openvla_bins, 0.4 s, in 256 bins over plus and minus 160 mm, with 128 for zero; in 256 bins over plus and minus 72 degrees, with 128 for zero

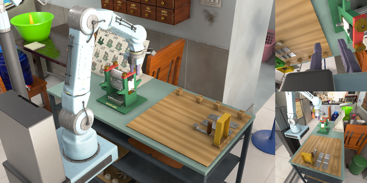R -3 -94 1527, 3 86 52, -66 -37 65, 32. Base. Camera 955, -3 -86 -52

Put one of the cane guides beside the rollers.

141 134 125 128 115 120 216 128 128 128
